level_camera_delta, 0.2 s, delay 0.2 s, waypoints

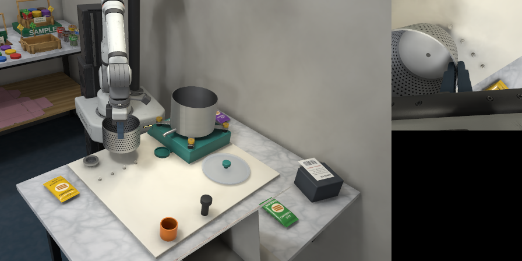R -197 722 1047, 0 100 0, 14 0 -99, 3. Base. Camera 872, 5 55 84, 100 -9 0

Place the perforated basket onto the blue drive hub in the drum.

R523403511501501500497 B500500500
